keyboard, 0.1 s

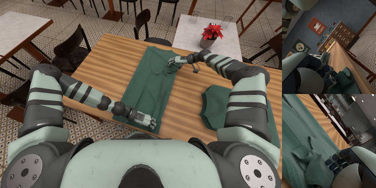R 227 565 497, -28 95 9, -90 -30 31, 48, tips 12 9 104, 17 70 105, 3 70 105, -10 70 102. L 54 565 90, 51 85 -17, -80 53 27, 0, tips 15 -40 102, 19 -50 106, 4 -46 104, -11 -43 102. Base. Head 0 63. Camera 1399, 0 89 45, 100 0 0

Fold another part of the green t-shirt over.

R> f1 s1
